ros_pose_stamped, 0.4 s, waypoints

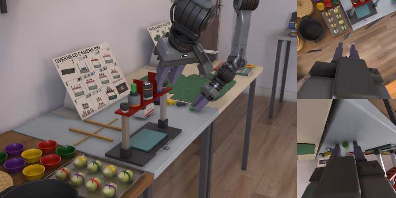R 331 -395 798, 63 24 -74, -36 93 0, 42. L 376 422 1195, 33 -46 -83, -81 -58 0, 25. Base. Camera 266 1311 1480, 16 -92 -35, -99 -17 0
right_pose: {position: {x: 0.3311, y: -0.3951, z: 0.7985}, orientation: {x: -0.170, y: 0.918, z: 0.066, w: 0.353}}
right_gripper: {position: 0.0422}
left_pose: {position: {x: 0.3760, y: 0.4224, z: 1.1955}, orientation: {x: 0.850, y: -0.437, z: 0.261, w: 0.134}}
left_gripper: {position: 0.0255}
base: {forward: 0.0000, left: 0.0000, turn_left: 0.000}

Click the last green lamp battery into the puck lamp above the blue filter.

right_pose: {position: {x: 0.3312, y: -0.3959, z: 0.7989}, orientation: {x: -0.170, y: 0.918, z: 0.065, w: 0.353}}
right_gripper: {position: 0.0082}
left_pose: {position: {x: 0.3759, y: 0.4223, z: 1.1954}, orientation: {x: 0.850, y: -0.437, z: 0.261, w: 0.134}}
base: {forward: 0.0002, left: -0.0003, turn_left: 0.000}
